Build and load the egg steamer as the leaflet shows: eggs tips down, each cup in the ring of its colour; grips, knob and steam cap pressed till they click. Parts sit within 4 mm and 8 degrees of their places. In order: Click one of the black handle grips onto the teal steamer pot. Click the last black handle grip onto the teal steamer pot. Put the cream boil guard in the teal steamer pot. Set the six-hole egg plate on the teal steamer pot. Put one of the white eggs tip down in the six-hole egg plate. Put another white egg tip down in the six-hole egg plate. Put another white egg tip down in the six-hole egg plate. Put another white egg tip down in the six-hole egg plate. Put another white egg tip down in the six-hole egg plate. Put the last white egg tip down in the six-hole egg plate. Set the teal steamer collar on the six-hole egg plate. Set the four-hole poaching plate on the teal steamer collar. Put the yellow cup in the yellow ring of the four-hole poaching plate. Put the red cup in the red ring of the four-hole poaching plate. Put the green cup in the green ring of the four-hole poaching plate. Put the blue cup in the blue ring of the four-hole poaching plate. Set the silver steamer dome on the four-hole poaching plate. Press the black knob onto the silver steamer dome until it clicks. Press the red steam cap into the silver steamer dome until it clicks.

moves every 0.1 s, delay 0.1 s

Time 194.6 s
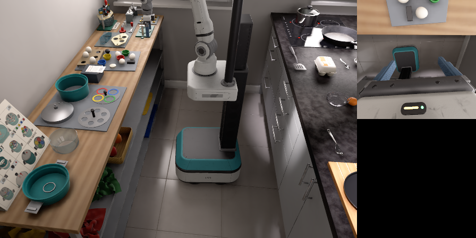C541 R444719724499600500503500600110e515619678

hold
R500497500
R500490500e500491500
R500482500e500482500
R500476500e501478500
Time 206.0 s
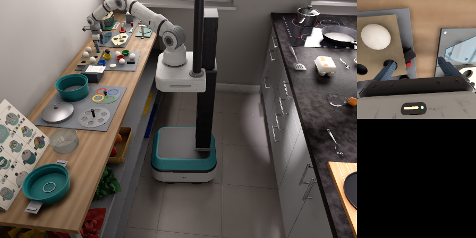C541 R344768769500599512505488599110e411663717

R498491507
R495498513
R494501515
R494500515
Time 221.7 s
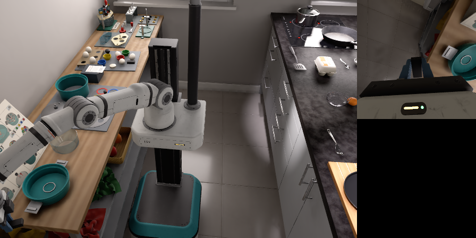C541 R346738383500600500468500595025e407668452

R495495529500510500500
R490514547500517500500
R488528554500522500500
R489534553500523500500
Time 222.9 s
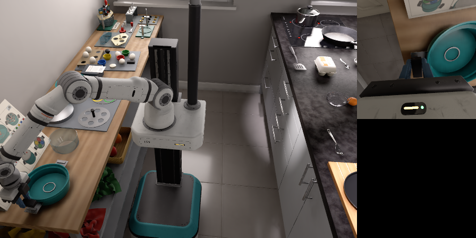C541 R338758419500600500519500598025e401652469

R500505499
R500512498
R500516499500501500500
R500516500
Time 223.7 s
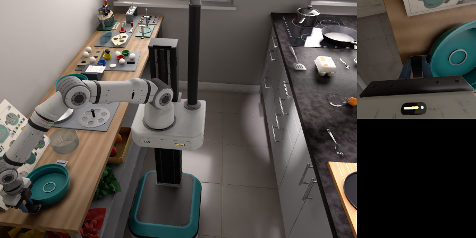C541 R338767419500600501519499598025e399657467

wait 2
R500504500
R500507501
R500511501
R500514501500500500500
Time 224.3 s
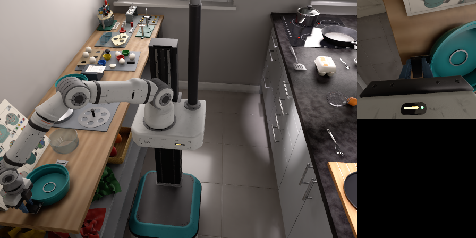C541 R338767419500600500519500598025e399658467

R500515501
R500514501
R500510501
R500506500
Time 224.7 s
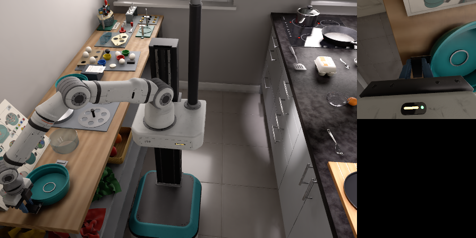C541 R338767419501600499519501598025e398658467

R500502500
R500500500
hold
R500500500
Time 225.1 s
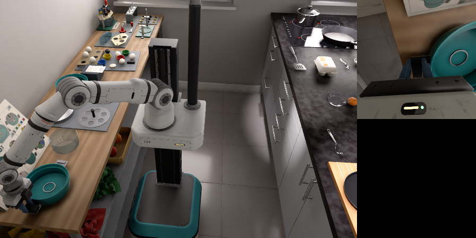C541 R338767419500600500519500598025e399657467

hold
hold
R500500500500500500510
R500500500500500500507
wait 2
R502499500
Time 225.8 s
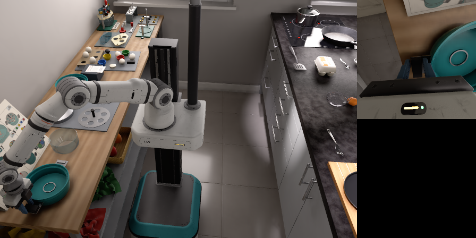C541 R338767419500600500519500598032e399657467

R505499499
R508499498
R509499498500499500500
R507499499
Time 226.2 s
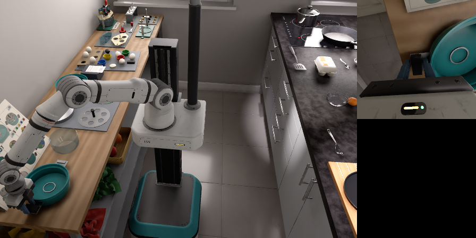C541 R341767418500600500519500598032e400655466

hold
hold
hold
R500500500500500500468
hold
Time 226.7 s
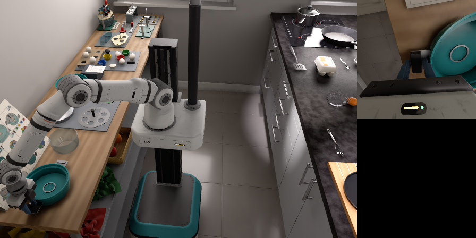C541 R342767418500600500519500598032e401655466

hold
hold
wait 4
R500504500
R500507501
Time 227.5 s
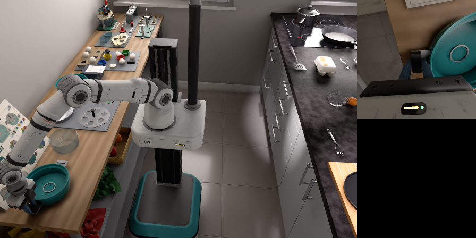C541 R342767418500600500519500598025e401655466

R500511501
R501514501
R501515501
R501514501
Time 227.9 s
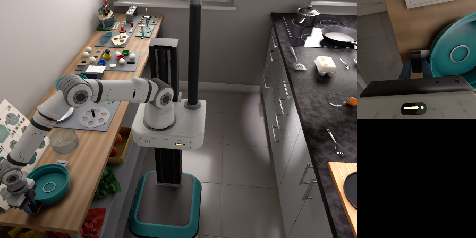C541 R342767418500600499519501598025e400655466

R501510501
R501506501
R500503500
R500500500
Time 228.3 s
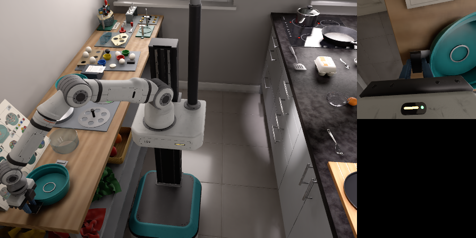C541 R342767418500600500519500598025e401655466

hold
hold
R501505501
R501510501
R501515502500500500500
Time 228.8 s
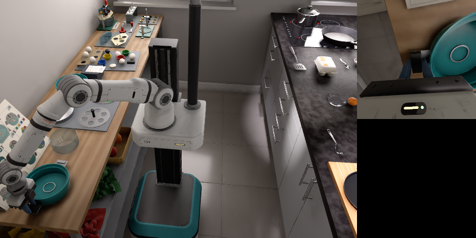C541 R342767418500600500519500598025e401655466

R501519502
hold
hold
R501513501
R501507501
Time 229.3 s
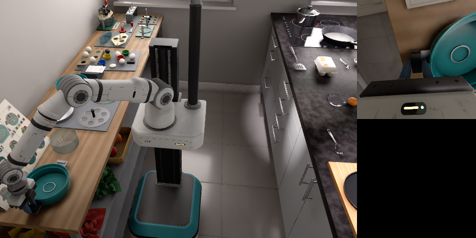C541 R342767418499600499518501598025e400655466

R500503500
R500499500
hold
hold
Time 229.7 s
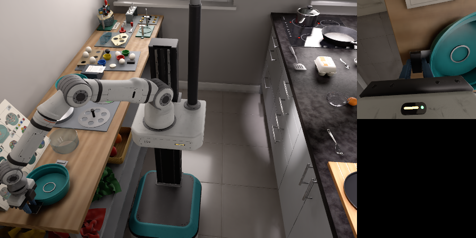C541 R342767418500600499518501598025e401655467

R500499500501500500510
R500499500501500500509
hold
hold
hold
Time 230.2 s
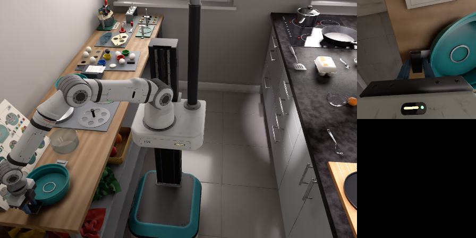C541 R342767418500600500518500598034e401655466

hold
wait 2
R500489500
R502476502
R510462509
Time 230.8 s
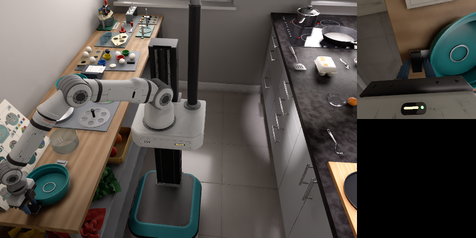C541 R342765418500600500518500598034e401654467

R520455518
R528452526
R534454531
R537457534
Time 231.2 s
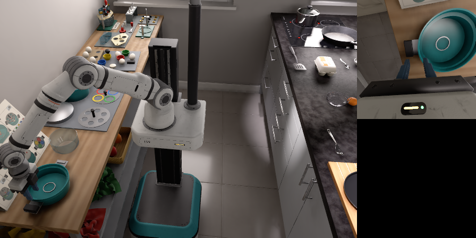C541 R351744426499600500518500598034e413631477

R539461536
R538469535
R535479532
R525494523
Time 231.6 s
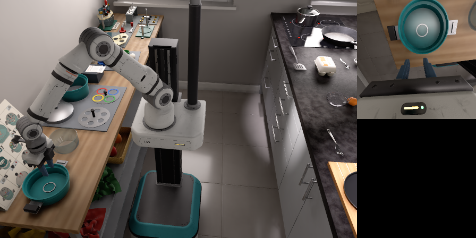C541 R367729441499600500518501598034e428615490

R515506514
R506508506
hold
hold
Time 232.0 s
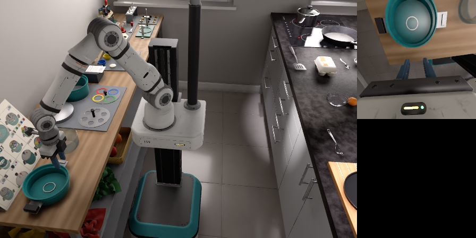C541 R373730447499600500518500598034e430613492

hold
hold
B499500498
B497500496
B494500492
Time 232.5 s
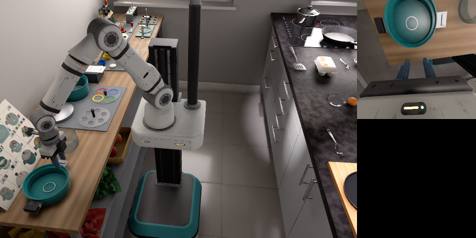C541 R373730447500600500518500598034e430613492

B492500487
B491500483
B491500482
B491500481
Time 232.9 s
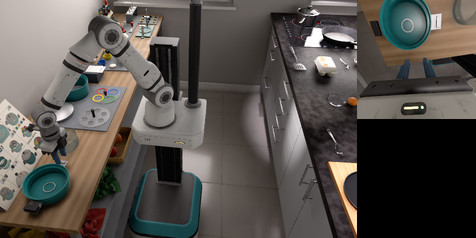C541 R372730453500600500520500598034e430613496

B492500482
B494499483
B495499485
hold
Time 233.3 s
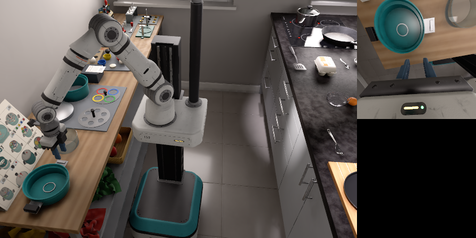C541 R370730459500600500524500597034e429613501

hold
hold
hold
hold
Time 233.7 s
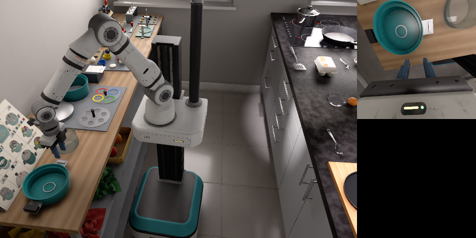C541 R369730460500600500524500597034e429614502

B500500500
hold
hold
hold
